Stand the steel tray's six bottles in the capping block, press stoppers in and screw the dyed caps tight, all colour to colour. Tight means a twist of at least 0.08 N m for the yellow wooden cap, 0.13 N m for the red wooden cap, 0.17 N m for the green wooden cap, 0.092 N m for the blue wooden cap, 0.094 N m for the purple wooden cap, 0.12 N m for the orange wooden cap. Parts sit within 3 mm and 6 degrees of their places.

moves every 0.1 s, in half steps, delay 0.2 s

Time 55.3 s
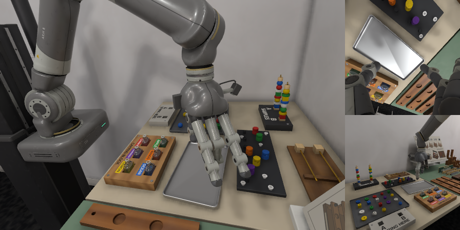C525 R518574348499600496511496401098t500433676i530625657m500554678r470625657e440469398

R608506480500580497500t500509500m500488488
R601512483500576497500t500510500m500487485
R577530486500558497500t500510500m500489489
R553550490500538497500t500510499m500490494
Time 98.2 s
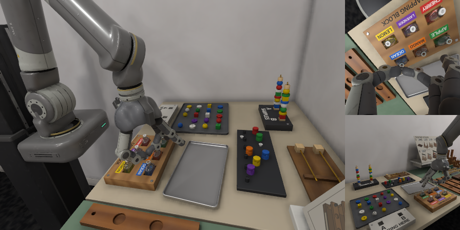C525 R473582356502600502573497568000t500485658i530600673m500509660r470605672e404456397

R500512500
R500510500
R500508500
hold
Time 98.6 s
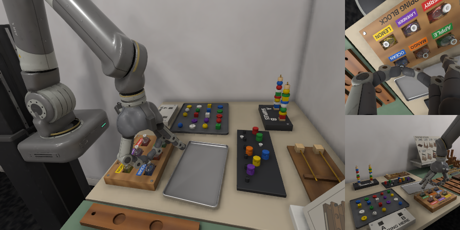C525 R473585356502600502573497568000t500485658i530600673m500509660r470605672e406456396

R500504500
R500504500
hold
hold
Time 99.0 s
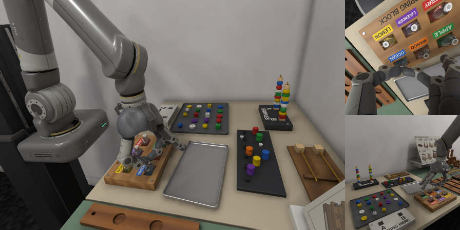C525 R473585356502600502573497568000t500485658i530600673m500509660r470605672e406456396

hold
hold
Rt500502499m500497499r500505497
Rt500501500m500499500r500502499
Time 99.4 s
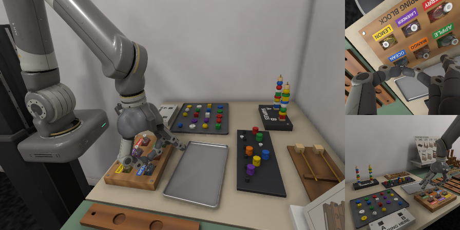C525 R473585356502600502573497568000t500485658i530600673m500509660r470605672e406456396

Rt500499500m500501500r500501500
Rt500497500m500502500
Rt500496500m500504500r500499501
Rt500495500m500505500r500498501
